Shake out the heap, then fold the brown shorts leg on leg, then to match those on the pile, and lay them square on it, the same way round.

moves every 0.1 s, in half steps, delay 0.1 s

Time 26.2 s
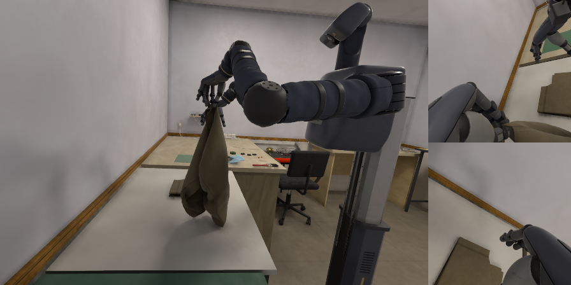C511 R500529516500600500401500511096t515488623i521606624m504606625r487607622l472604602e577522558 L497502450488598513568518429000t516464625i520450626m505451627r488453622l472412610e526500357

hold
hold
hold
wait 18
L497496499500502500500
L492496498498504501500
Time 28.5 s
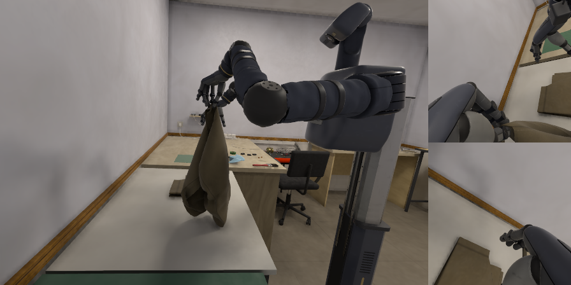C511 R500529516500600500401500511096t515488623i521606624m504606625r487607622l472604602e577522558 L497502450488598513567518428000t516464625i520450626m505451627r488453622l472412610e526500357

L483496497498506504500
L478496496496508508500
L468496492495510511500
L459496494495512513500
L454494493493516514500
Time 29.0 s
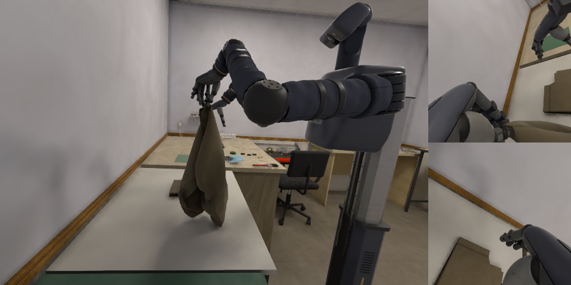C511 R500529516500600500401500511096t515488623i521606624m504606625r487607622l472604602e577522558 L488502449480598510558520421000t516464625i520450626m505451627r488453622l472412610e526499357

L451492492491518516500
L448494492491516516500
L448494492492516517500
L448494492492518517500
L450494490491518516500
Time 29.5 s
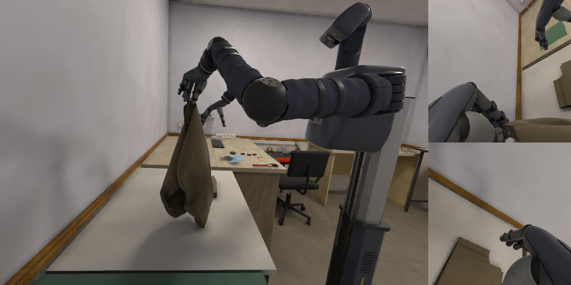C511 R500529516500600500401500511096t515488623i521606624m504606625r487607622l472604602e577522558 L473500446467594506541520411000t516464625i520450626m505451627r488453622l472412610e526497358

L450494490491516516500
L450494490492516517500
L448494492492518517500
L449494493491518516500
L450494490491516516500
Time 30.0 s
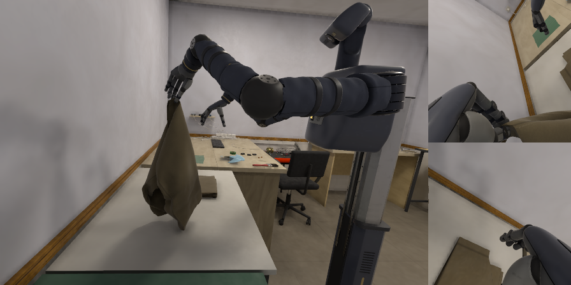C511 R500529516500600500401500511096t515488623i521606624m504606625r487607622l472604602e577522558 L459499444456589505525518405000t516464625i520450626m505451627r488453622l472412610e525496361

L450494490492516517500e495486513
L450494490492518517500e494486516
L450494490491518518500e495490521
L450494490491518518500e492486524
L450494490491516516500
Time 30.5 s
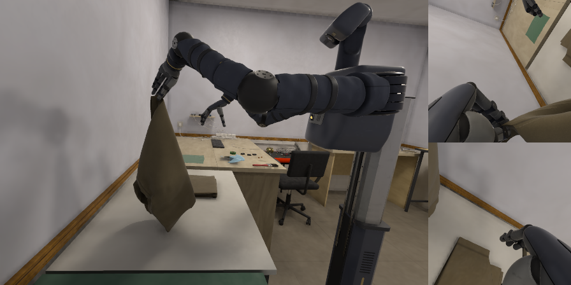C511 R500529516500600500401500511096t515488623i521606624m504606625r487607622l472604602e578522558 L445498442443582506507512401000t516464625i520450626m505451627r488453622l472412610e523492366

L449494489491516516500
L448494492492518517500
L453494491491516516500
L458496492493514514500
L466494492493512512500
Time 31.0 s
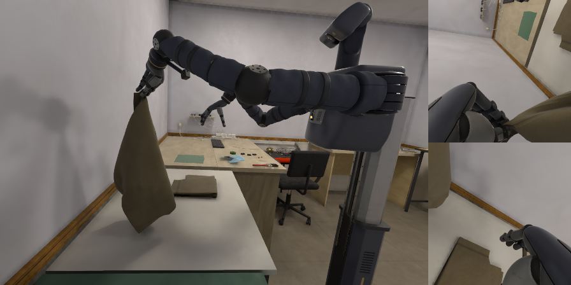C511 R500529516500600500401500511096t515488623i521606624m504606625r487607622l472604602e578522558 L431497440434574509491504401000t516464625i520450626m505451626r488453622l472412610e522488376

L474496494495510511500
L483496497496506508500
L492496498498504504500
L497496499
hold
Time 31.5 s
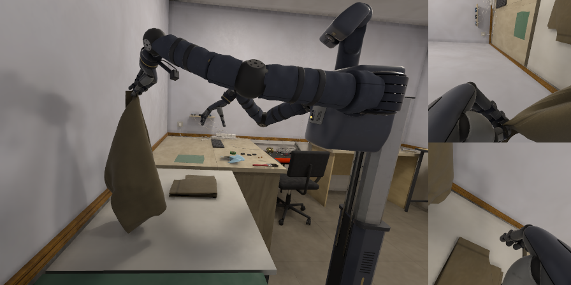C511 R500529516500600500401500511096t515488623i521606624m504606625r487607622l472604602e578522558 L426496439430571511485501401000t516464625i520450626m505451626r488453622l472412610e522484381

hold
hold
hold
hold
hold
